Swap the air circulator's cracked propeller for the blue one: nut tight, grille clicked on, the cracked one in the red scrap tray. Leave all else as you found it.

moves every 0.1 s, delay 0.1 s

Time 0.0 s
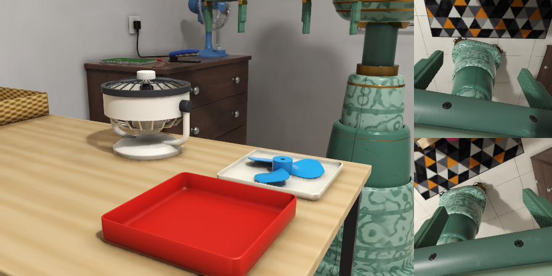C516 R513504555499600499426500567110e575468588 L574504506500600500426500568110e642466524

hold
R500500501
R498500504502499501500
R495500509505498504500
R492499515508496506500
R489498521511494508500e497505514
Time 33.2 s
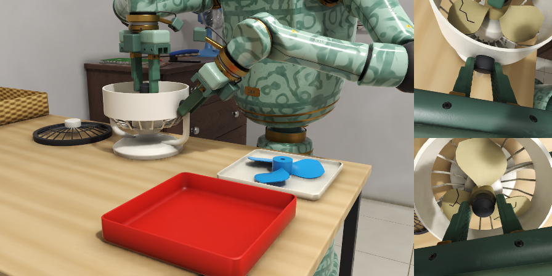C516 R467534475500600500571500430039e447492542 L490543463437570533547501588025e592519435

R498501497500562500500
R499501498500561500500
R499502498500561500500e493480504
R499502497500561500500
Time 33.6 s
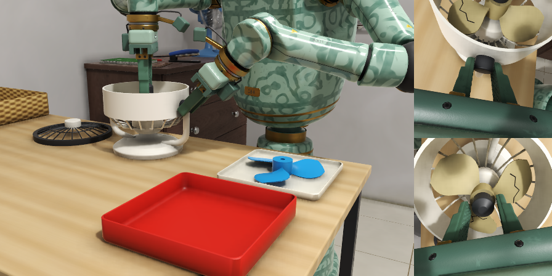C516 R467534475500600500489500401039e445485542 L490543463437570533547501588025e592519435

R498502497500562499500
R498501497500561499500
R499501498500561500500
R499501497500561500500
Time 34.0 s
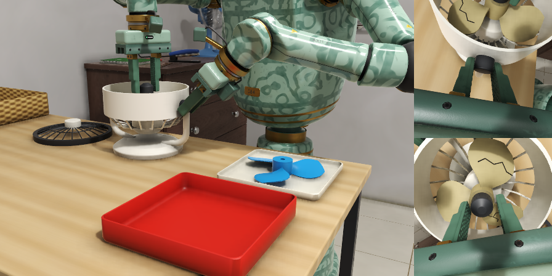C516 R467534475500600500416500446039e444479542 L490543463437570533547501588025e592519435

R499501497500562499500
R499501497500562499500
R499501498501561500500
R499502498501561500500
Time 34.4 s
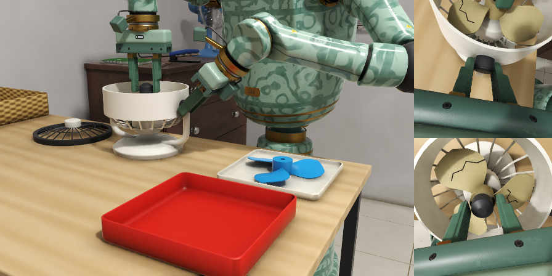C516 R467534475500600500406500533039e445472541 L490543463437570533547501588025e592519435

R499502497500557500483
R499501497500535500500
R498501498500506499500
R498501498500474499500
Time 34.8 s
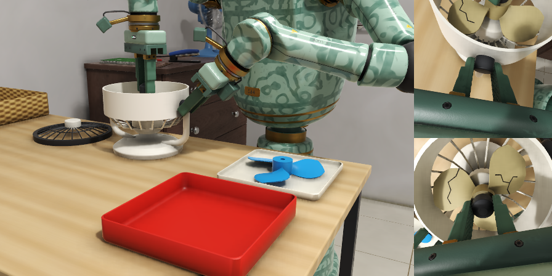C516 R467534475500600500444500583029e446466540 L490543463437570533547501588025e592519435

R498501498500451500500
R498501498500440500492
R498501498500438500500
R498501498499438500500
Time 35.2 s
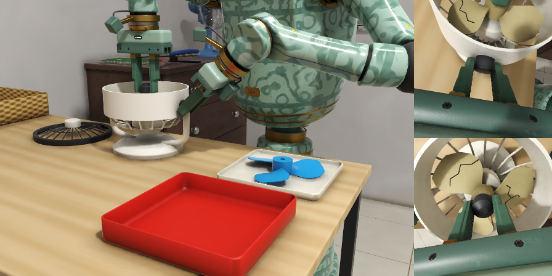C516 R467534475500600500404500528028e445471541 L490543463437570533547501588025e592519435

R498501498500438500500
R498501498500438500500
R498501498500438500500
R497501498500438500500
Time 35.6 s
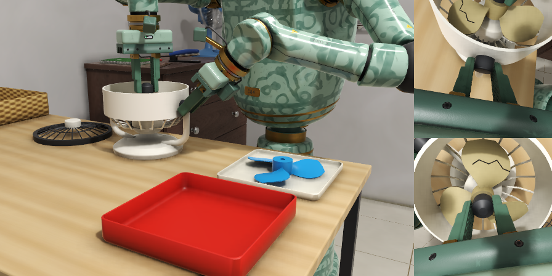C516 R467534475500600500418500443028e444478541 L490543463437570533547501588025e592519435

R497501498500438500500
R497501498500439500500
R497501498500438500500
R497501498500438500500
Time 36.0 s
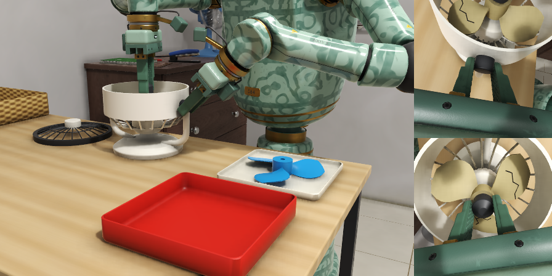C516 R468534475500600500494500400028e445485542 L490543463437570533547501588025e592519435

R497501498500439500500
R497501497500439500500
R497501497500438500500
R497501497499438500500
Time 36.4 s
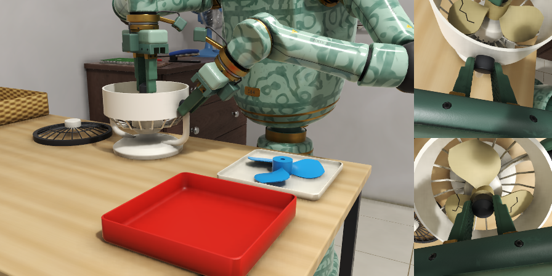C516 R467534475500600500574500433028e447491542 L490543463437570533547500588025e592519435

R497501497499438500500e502512503
R497501497499439500500
R498501497499438500500
R498501496499438500500
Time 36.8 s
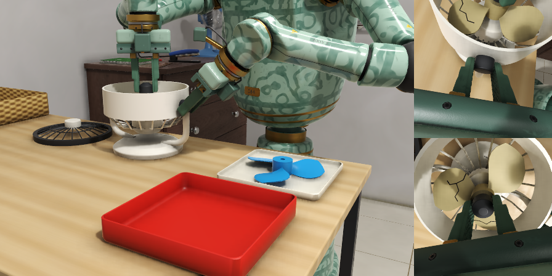C516 R467534475500600500599500516028e450498541 L490543463437570533547500588025e592519435

R498501496500443500500e505510500
R497501496500464500500
R498501496499486500500
hold
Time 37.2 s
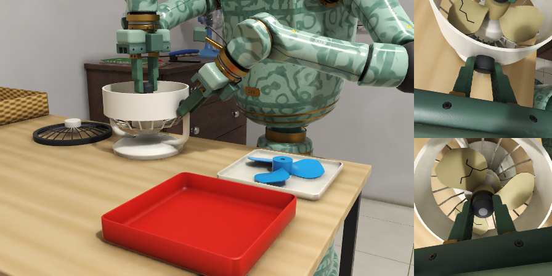C516 R467534475500600500568500574028e454504540 L490543463437570533547500588025e592519435

hold
R498501496500503500511
R498501497500508500500
R498502497500528500500
